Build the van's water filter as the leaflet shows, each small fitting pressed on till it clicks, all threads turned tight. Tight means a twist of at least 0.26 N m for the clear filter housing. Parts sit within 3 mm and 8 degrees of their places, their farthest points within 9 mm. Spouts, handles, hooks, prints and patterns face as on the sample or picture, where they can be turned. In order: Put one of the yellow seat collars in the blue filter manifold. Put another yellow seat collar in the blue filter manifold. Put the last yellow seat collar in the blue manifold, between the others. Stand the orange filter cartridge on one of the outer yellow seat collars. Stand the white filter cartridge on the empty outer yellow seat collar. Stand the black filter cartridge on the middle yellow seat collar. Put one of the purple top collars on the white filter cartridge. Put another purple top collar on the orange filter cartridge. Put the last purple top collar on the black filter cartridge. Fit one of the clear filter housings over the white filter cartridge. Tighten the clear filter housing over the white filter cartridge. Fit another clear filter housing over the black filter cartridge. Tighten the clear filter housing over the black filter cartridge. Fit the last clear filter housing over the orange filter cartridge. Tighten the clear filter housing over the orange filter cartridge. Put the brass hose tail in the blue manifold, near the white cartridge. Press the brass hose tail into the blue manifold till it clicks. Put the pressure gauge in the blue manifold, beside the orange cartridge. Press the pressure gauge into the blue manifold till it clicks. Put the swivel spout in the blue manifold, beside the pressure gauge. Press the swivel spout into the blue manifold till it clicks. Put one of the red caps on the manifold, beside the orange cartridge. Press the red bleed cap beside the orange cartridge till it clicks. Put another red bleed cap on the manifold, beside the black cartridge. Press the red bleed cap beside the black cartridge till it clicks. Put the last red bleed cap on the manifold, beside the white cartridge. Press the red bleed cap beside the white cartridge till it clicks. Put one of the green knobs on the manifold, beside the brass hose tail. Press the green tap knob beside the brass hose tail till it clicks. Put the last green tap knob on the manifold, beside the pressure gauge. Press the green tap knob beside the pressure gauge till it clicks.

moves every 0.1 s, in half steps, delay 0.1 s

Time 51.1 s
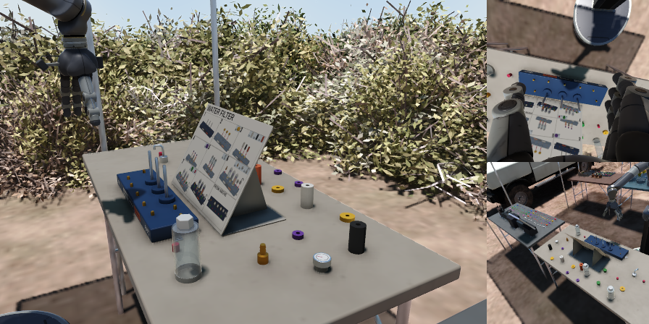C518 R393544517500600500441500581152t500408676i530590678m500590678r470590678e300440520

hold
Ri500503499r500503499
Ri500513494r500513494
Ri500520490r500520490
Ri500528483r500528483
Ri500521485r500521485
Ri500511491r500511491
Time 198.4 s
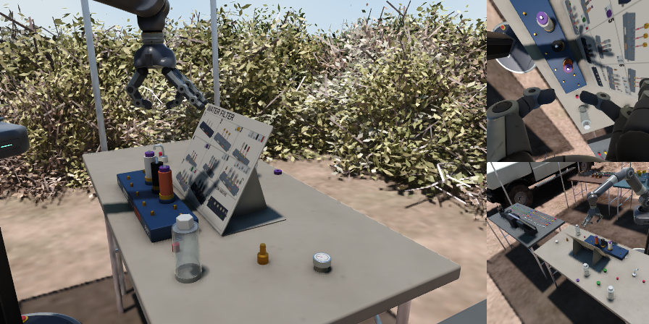C518 R444542521500600500600500496040t500467658i530624657m500531660r470623659e348452506

R500500500
hold
hold
B504500506
B512500516
B522501528
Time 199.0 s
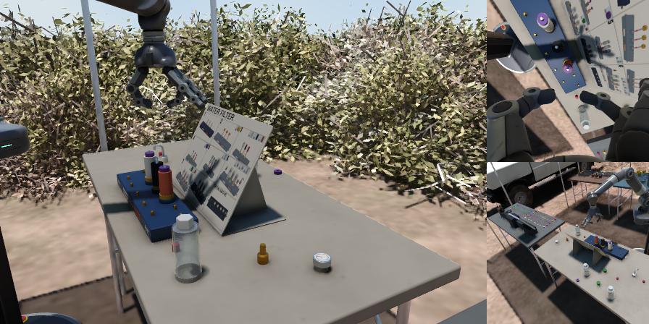C518 R445542523500600500600500498040t500467658i530624657m500531660r470623659e350452506

R504502502 B530501539
R502502503 B537502547
B544502556
B549503563
B553503569
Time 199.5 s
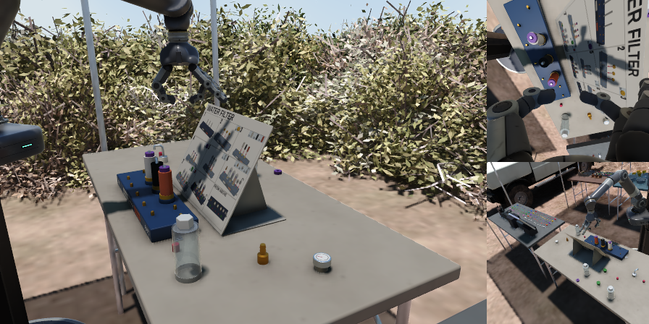C518 R462542545500600500598500517040t500467658i530624657m500531660r470623659e372452510

R501500502 B556504572
R499500503 B559504575
B560504576
B558504574
B556504573
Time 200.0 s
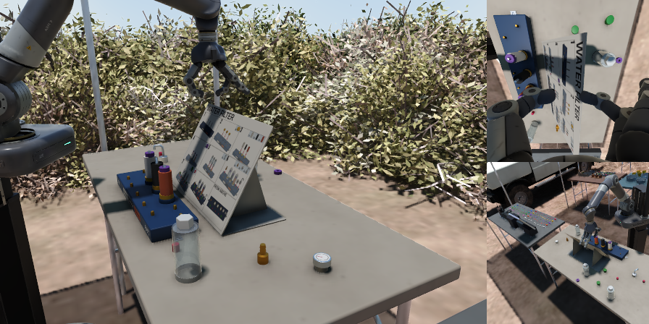C518 R478542583500600500589500545040t500467658i530624657m500531660r470623659e401452524

R498498502 B552504568
B548503562
B543503553
R500498496 B536502545
B528502535
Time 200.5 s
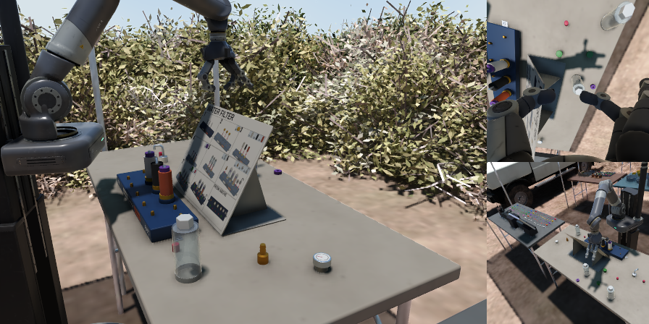C518 R482542615500600500577500564040t500467658i530624657m500531660r470623659e421452540

B520501524
R498498498 B511501514
R503500496
hold
hold
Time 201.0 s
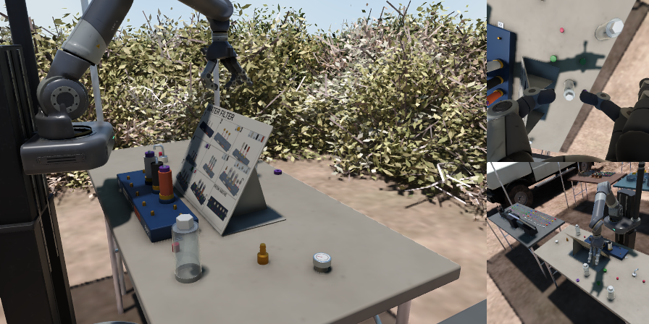C518 R483542621500600500574500568040t500467658i530624657m500531660r470623659e425452544

hold
R500500500
hold
hold
hold
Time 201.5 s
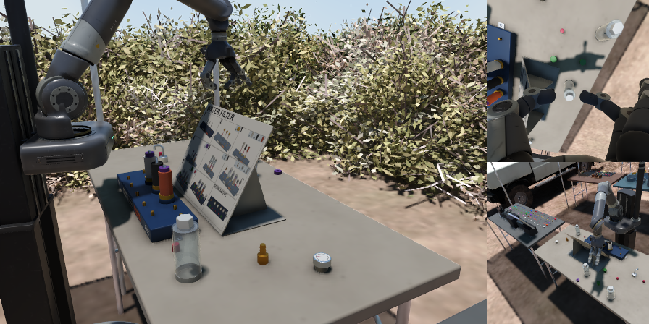C518 R482542622500600500573500568040t500467658i530624657m500531660r470623659e425452544

hold
R511494496 B500500500
R522488493
R541488489
R559494484500502500500
R572508479
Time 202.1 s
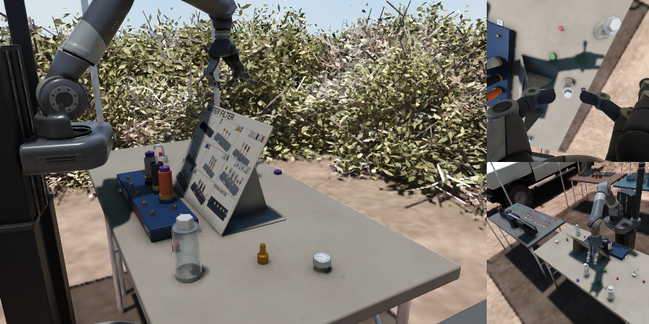C518 R489540620500600500574500568040t500467658i530624657m500531660r470623659e429455544

R577526476
R576546478
R574560479500502500500
R574568479
R572568479500502498500
